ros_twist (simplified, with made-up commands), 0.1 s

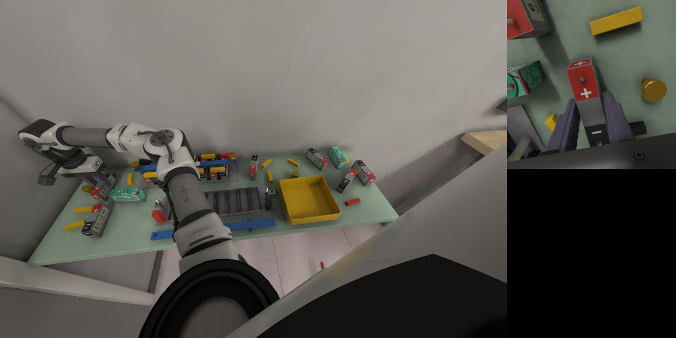R 821 280 43, -1 -2 -100, 41 91 -2, 28. Base. Head -28 48. Camera 239 -37 543, 59 -31 -75, -47 -88 0

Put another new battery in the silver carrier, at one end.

twist: {linear: {x: 0.000, y: 0.000, z: 0.000}, angular: {x: 0.00, y: 0.00, z: 0.00}}
gripper: {position: 0.000}
cmd_vel: {linear: {x: 0.000, y: 0.000}, angular: {z: 0.00}}
head: {pan: 0.00, tilt: 0.00}
